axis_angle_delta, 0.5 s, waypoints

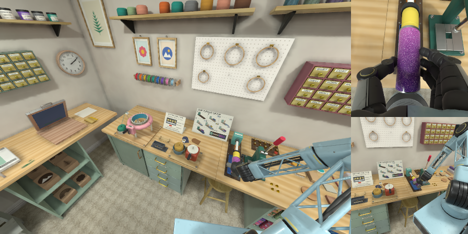R 585 -199 107, 58 -20 -79, -33 -94 -1, 53, tips 0 -41 175, 30 32 178, 0 36 178, -30 30 178. Base. Camera 27 213 968, 80 9 -59, 12 -99 0

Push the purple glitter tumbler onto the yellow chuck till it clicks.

position: 2.4 -0.9 -0.2; gripper: 3.9; thumb: 0.0 3.0 -0.9; index: 0.0 -1.7 -0.4; middle: 0.0 -1.6 -0.4; ring: 0.0 -1.6 -0.5
base: 0.0 0.0 0.0
